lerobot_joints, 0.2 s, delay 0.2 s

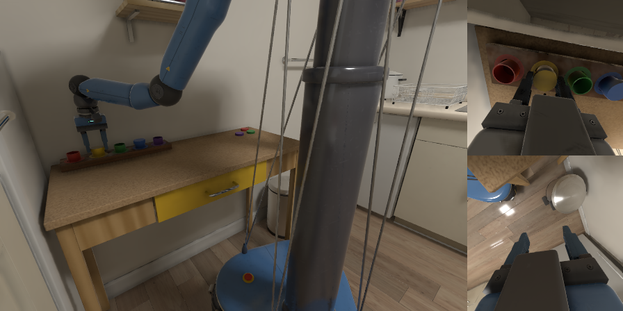R joints 22 -7 117 2 -104 -111, 381 -331 820, 10 0 -99, 99 -1 10, 70. L joints 57 27 72 3 -95 -39, 379 654 820, 8 3 -100, 29 -96 -1, 47. Torso joints 672. Base. Camera -542 400 1078, 89 -29 -36, -31 -95 -2
{"right_j1.pos": 22.3, "right_j2.pos": -7.4, "right_j3.pos": 116.8, "right_j4.pos": 2.4, "right_j5.pos": -104.1, "right_j6.pos": -111.2, "right_grip.pos": 74, "left_j1.pos": 56.8, "left_j2.pos": 27.1, "left_j3.pos": 71.6, "left_j4.pos": 2.8, "left_j5.pos": -94.8, "left_j6.pos": -39.5, "left_grip.pos": 50, "t1.pos": 672.2, "forward.pos": 0.0, "left.pos": 0.0, "turn_left.pos": 0.0}

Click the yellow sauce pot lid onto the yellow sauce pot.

{"right_j1.pos": 22.1, "right_j2.pos": -7.3, "right_j3.pos": 116.9, "right_j4.pos": 2.3, "right_j5.pos": -104.2, "right_j6.pos": -111.0, "right_grip.pos": 74, "left_j1.pos": 56.8, "left_j2.pos": 27.4, "left_j3.pos": 70.5, "left_j4.pos": 2.6, "left_j5.pos": -94.6, "left_j6.pos": -39.4, "left_grip.pos": 44, "t1.pos": 671.7, "forward.pos": 0.0, "left.pos": 0.0, "turn_left.pos": 0.0}
